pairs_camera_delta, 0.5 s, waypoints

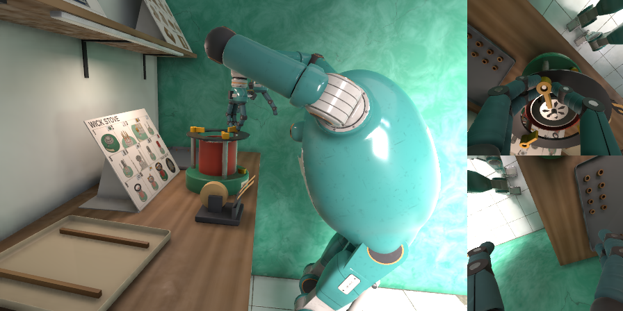R 103 -193 1327, -3 97 24, -91 -12 39, 126, tips 0 -86 139, 12 85 140, -12 84 140. L 10 -113 1146, -7 97 25, 52 25 -82, 13, tips 0 16 145, 12 -14 146, -12 -14 146. Base. Camera 386, 4 -97 -24

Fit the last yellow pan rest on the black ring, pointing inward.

R: position x=+0 y=+0 z=+0 thumb thumb_x=+0 thumb_y=+0 thumb_z=+0 index index_x=+0 index_y=+0 index_z=+0 middle middle_x=+0 middle_y=+0 middle_z=+0 | L: position x=+0 y=+1 z=+0 grip=+9 thumb thumb_x=+0 thumb_y=+4 thumb_z=+0 index index_x=+0 index_y=-5 index_z=+0 middle middle_x=+0 middle_y=-5 middle_z=+0
